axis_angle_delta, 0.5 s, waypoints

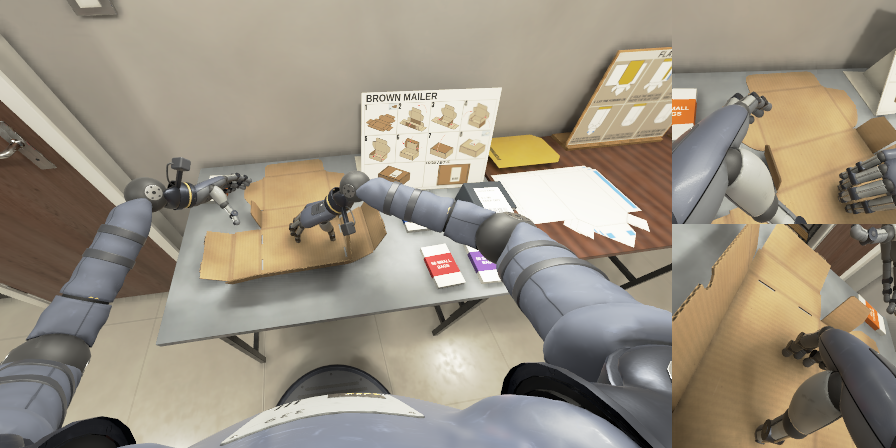R 523 9 16, 1 0 -100, 10 99 0, 88, tips 15 -2 125, 21 97 126, 4 104 124, -13 100 121, -28 99 105. L 592 183 114, -12 -74 -66, -99 4 14, 96, tips 15 36 107, 21 -129 107, 4 -130 108, -13 -129 106, -31 -124 85. Base. Head -6 54. Camera 119 -8 629, 59 -6 -81, -11 -99 0

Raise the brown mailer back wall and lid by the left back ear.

right position: -0.2 -0.4 -1.7; rotation: -0.94 0.34 -0.01 2.4; gripper: 7.3; thumb: 0.1 0.7 0.1; index: 0.0 -0.3 0.1; middle: 0.1 -0.5 0.2; little: 0.0 0.0 0.0
left position: -0.5 -0.3 -6.0; rotation: -0.01 0.90 -0.43 4.2; thumb: 0.0 0.0 -0.1; index: 0.0 0.0 0.0; middle: 0.0 0.0 0.0; ring: 0.0 -0.3 -0.2; little: 0.0 -0.2 -0.2
base: 0.0 0.0 0.0
head: 0.2 0.0
